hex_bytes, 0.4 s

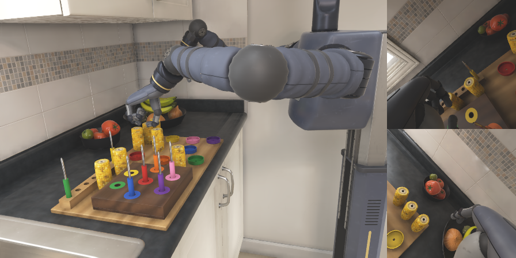R -88 191 1266, 0 100 0, -100 0 8, 96, tips 15 -12 123, 23 106 124, 6 106 125, -10 40 66, -21 39 60. L -155 253 825, -10 99 0, 95 10 -31, 6, tips 17 -32 106, 18 -62 108, 7 -43 72, -10 -39 62, -22 -39 57. Base. Camera 437, -2 31 95, 100 6 0

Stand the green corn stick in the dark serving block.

8008008008008008000008008008008008008008008008008008008008008008004C14E189A80781F7FCEF58008008008008008007F37FE8138017FE81C80C805811800800800
